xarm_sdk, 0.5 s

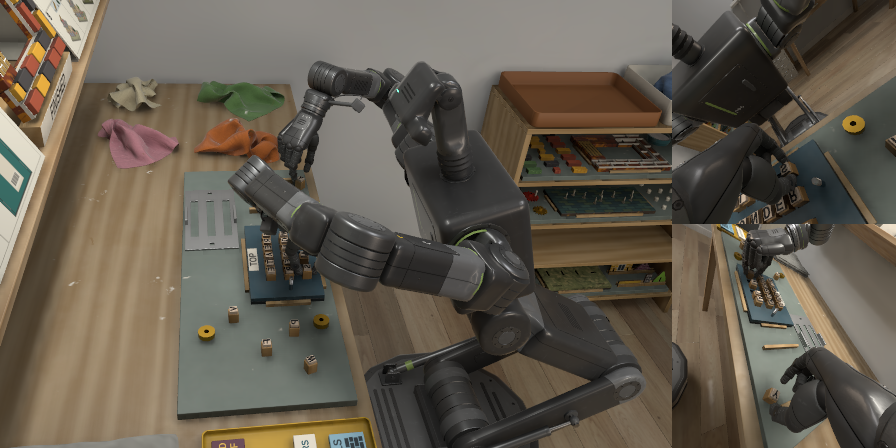R 368 -287 62, 0 0 -100, 71 71 0, 18, tips 15 23 124, 15 71 126, 6 43 74, -10 40 66, -21 39 59. L 399 53 51, 0 0 -100, 100 -1 0, 6, tips 15 -31 124, 16 -59 126, 6 -45 62, -10 -43 56, -22 -42 51. Base. Camera 592 1049 894, -19 -79 -58, -98 18 8
right.set_servo_cartesian([367.6, -286.8, 61.9, 179.8, 0.0, 134.9])
right.set_gripper_position(163)
right.move_thumb(14.9, 23.4, 124.5)
right.move_index(15.1, 70.5, 125.8)
right.move_middle(6.1, 43.1, 74.0)
right.move_ring(-9.6, 40.1, 65.6)
right.move_little(-21.3, 38.9, 59.3)
left.set_servo_cartesian([399.2, 52.8, 50.6, -179.8, -0.2, 89.3])
left.set_gripper_position(52)
left.move_thumb(15.4, -31.0, 124.0)
left.move_index(15.6, -58.7, 125.9)
left.move_middle(6.5, -44.9, 62.3)
left.move_ring(-9.8, -42.7, 55.9)
left.move_little(-22.0, -41.9, 50.5)
base.move(0.0, 0.0, 0.0)

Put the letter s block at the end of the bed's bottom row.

right.set_servo_cartesian([367.6, -285.9, 40.7, 179.8, -0.1, 134.4])
right.set_gripper_position(73)
right.move_thumb(15.0, 30.4, 124.5)
right.move_index(15.6, 60.7, 125.9)
right.move_middle(6.0, 43.5, 73.8)
right.move_ring(-9.6, 40.1, 65.7)
right.move_little(-21.2, 39.0, 59.5)
left.set_servo_cartesian([399.0, 52.9, 48.6, -179.8, -0.1, 89.3])
left.set_gripper_position(66)
left.move_thumb(15.7, -29.4, 124.2)
left.move_index(15.6, -60.5, 126.0)
left.move_middle(6.5, -44.9, 62.2)
left.move_ring(-9.9, -42.9, 55.8)
left.move_little(-21.4, -41.1, 51.1)
base.move(-0.2, 0.0, 0.0)
